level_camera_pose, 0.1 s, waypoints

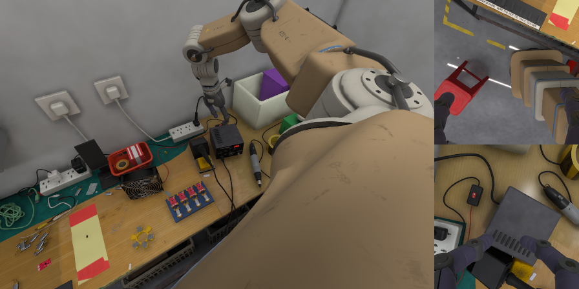R 12 531 578, 19 98 9, 65 -6 -75, 32, tips 0 -25 146, 0 24 146. L -378 349 -160, 0 100 0, 57 0 82, 126, tips 0 75 146, 0 -74 147. Base. Head -55 50. Camera 688, 0 77 64, 100 0 0
R503633394519598509565494425032t500500500i500500500 L406587210500600500557500582126t500500500i500500500 B500500500 E500500

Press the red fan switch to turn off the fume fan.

R504633398519597518584494447032
